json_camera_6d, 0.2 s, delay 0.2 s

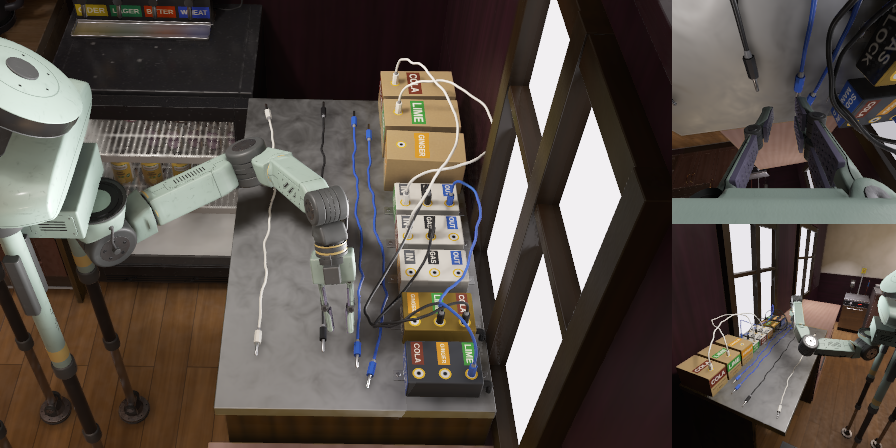R 8 196 1641, 11 94 32, 99 -8 -10, 27. Base. Camera 1433, 3 -67 -74
{"arm": {"position": [0.008, 0.196, 1.641], "rotation": [0.067, -0.324, 0.944, 0.991, -0.085, -0.100], "gripper": 0.027}, "base": [0.000, 0.000, 0.000]}

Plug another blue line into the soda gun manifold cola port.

{"arm": {"position": [0.017, 0.202, 1.648], "rotation": [0.076, -0.336, 0.939, 0.991, -0.075, -0.108], "gripper": 0.027}, "base": [0.000, 0.000, 0.000]}
